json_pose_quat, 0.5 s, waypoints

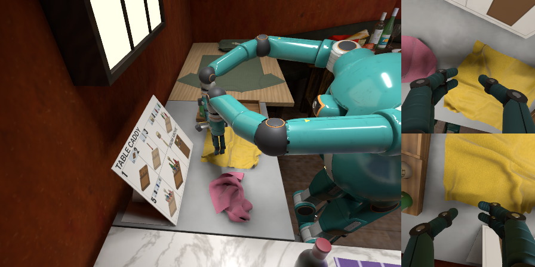R 573 -177 85, -1 1 -100, -34 94 1, 35, tips 0 -27 146, 12 26 146, -12 26 147. L 526 1 85, 0 -1 -100, 32 -95 0, 36, tips 0 27 145, 12 -26 146, -12 -26 147. Base. Camera 484 718 711, 11 -78 -61, -99 -11 -4
{"right": {"position": [0.573, -0.177, 0.085], "rotation": [0.004, 0.174, -0.985, -0.004], "gripper": 0.035, "thumb": [0.000, -0.027, 0.146], "index": [0.012, 0.026, 0.146], "middle": [-0.012, 0.026, 0.147]}, "left": {"position": [0.526, 0.001, 0.085], "rotation": [0.003, 0.987, 0.161, -0.001], "gripper": 0.036, "thumb": [0.000, 0.027, 0.145], "index": [0.012, -0.026, 0.146], "middle": [-0.012, -0.026, 0.147]}, "base": [0.000, 0.000, 0.000]}

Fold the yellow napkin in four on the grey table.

{"right": {"position": [0.565, -0.079, 0.087], "rotation": [0.003, 0.458, -0.889, -0.005], "gripper": 0.036, "thumb": [0.000, -0.026, 0.145], "index": [0.012, 0.025, 0.147], "middle": [-0.012, 0.025, 0.146]}, "left": {"position": [0.443, 0.010, 0.088], "rotation": [-0.003, 0.893, 0.451, -0.004], "thumb": [0.000, 0.026, 0.145], "middle": [-0.012, -0.026, 0.146]}}
